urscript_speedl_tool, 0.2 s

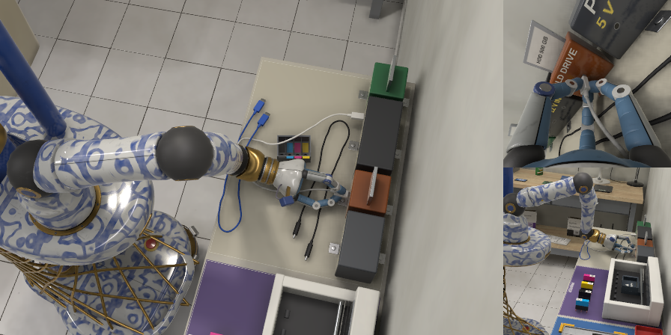R 147 1267 530, 94 22 -25, -22 98 3, 2, tips 0 -14 145, 5 4 143, -5 4 143. Base. Camera 1303, -3 90 43, 100 4 0

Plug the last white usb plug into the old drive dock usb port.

speedl(in_tool([0.002, -0.009, 0.013, 0.00, 0.00, 0.00]), a=5)
rq_move(198)
set_thumb([0.000, 0.000, 0.000])
set_index([-0.005, -0.002, -0.005])
set_middle([0.003, -0.002, -0.005])
set_base([0.000, 0.000, 0.00])
